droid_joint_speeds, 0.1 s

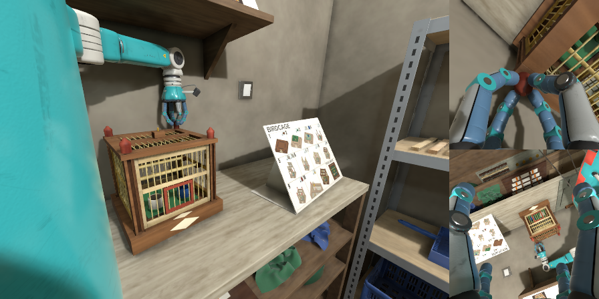R joints 62 63 -20 109 124 -97 -48, 368 -203 435, -15 62 -77, -39 68 62, 126, tips 0 -73 123, 72 0 123, 0 72 123, -72 0 123. L joints 41 94 -42 56 -83 91 -115, 363 730 269, 0 0 -100, 0 -100 0, 18, tips 0 15 122, 17 0 124, 0 -17 123, -16 0 124. Torso joints 512. Base. Head 55 16. Camera 130 76 354, 55 79 -28, 82 -57 0

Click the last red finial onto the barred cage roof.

[-0.02, 0.01, 0.02, 0.01, 0.01, 0.00, -0.01, 0.00, 0.000, 0.000, 0.000, 0.000, 0.000, 0.000, 0.000, 0.000, 0.000, 0.000, 0.000, 0.000, 0.19, 0.10, 0.05, 0.16, -0.04, 0.23, 0.24, 0.80, 0.000, 0.039, 0.001, 0.039, 0.000, -0.003, 0.000, -0.039, -0.003, -0.049, 0.000, -0.003, 0.000, 0.000, 0.000, 0.00, 0.00, 0.00]
